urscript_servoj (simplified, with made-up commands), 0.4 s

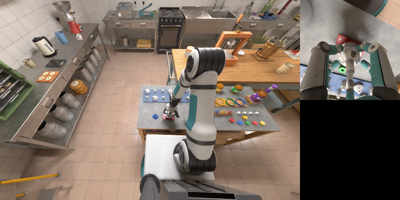R joints -2 40 127 0 13 -56, 444 14 71, 0 0 -100, 52 85 0, 66, tips 0 -41 147, 39 -13 147, 24 33 146, -24 33 147, -39 -12 147. Torso joints 805. Base. Camera 13 189 929, 55 2 -83, 3 -100 0
servoj([-0.0355, 0.6929, 2.2244, 0.0011, 0.2254, -0.9852])
rq_move(149)
set_thumb([0.000, -0.041, 0.147])
set_index([0.039, -0.013, 0.147])
set_middle([0.024, 0.033, 0.146])
set_ring([-0.024, 0.033, 0.147])
set_little([-0.039, -0.012, 0.147])
set_torso([0.805])
set_base([0.000, 0.000, 0.0000])

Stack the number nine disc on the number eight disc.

servoj([-0.0349, 0.6349, 2.2447, 0.0009, 0.2626, -0.9855])
rq_move(146)
set_thumb([0.000, -0.042, 0.147])
set_ring([-0.025, 0.034, 0.147])
set_little([-0.040, -0.012, 0.146])
set_base([0.000, 0.000, -0.0003])
